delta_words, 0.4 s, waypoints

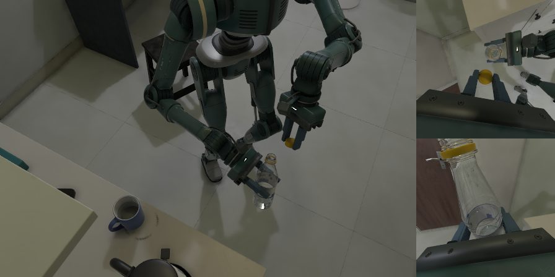R 175 859 389, 76 22 -61, -58 -19 -79, 56. L 212 701 449, -8 94 -33, -53 24 81, 30. Camera 1787, -1 84 55, 100 1 0

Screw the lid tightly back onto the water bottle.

R right 40 up 2 near 2 tipnear 6 ccw 1 tipleft 4 close 5 L left 1 down 14 near 5 close 30
